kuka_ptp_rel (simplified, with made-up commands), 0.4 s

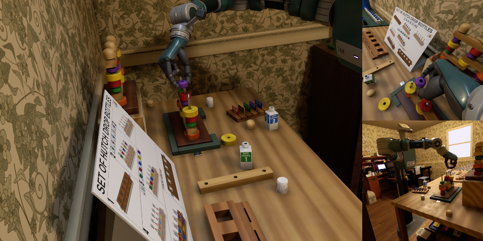R joints 101 45 -100 91 110 -46 17, 602 -52 202, -19 35 -92, 87 50 1, 16, tips 16 25 124, 15 66 125, 6 45 63, -10 42 56, -22 41 51. Torso joints 699. Base. Camera 712 920 572, -9 -89 -45, -98 15 -10

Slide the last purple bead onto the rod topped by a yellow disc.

PTP_REL {A1 0.26, A2 -0.73, A3 -0.73, A4 2.01, A5 -2.07, A6 1.38, A7 3.33}
GRIP(1.0)
